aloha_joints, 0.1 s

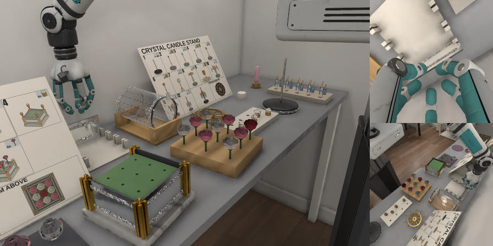R joints -9 73 56 0 51 27, 742 105 134, 0 0 -100, 95 -31 0, 33, tips 0 -24 147, 23 -8 147, 14 20 146, -15 20 147, -23 -7 147. Torso joints 880. Base. Camera 109 699 431, 38 -83 -41, -91 -40 -3
[-0.150, 1.278, 0.973, 0.004, 0.889, 0.463, 0.21, 0.000, -0.024, 0.147, 0.023, -0.008, 0.147, 0.014, 0.020, 0.146, -0.015, 0.020, 0.147, -0.023, -0.007, 0.147, 0.880, 0.000, 0.000, 0.000]

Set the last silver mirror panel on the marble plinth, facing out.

[-0.150, 1.292, 0.963, 0.004, 0.885, 0.462, 0.21, 0.000, -0.025, 0.147, 0.023, -0.008, 0.147, 0.014, 0.020, 0.146, -0.015, 0.019, 0.147, -0.024, -0.007, 0.147, 0.879, 0.000, 0.000, 0.000]
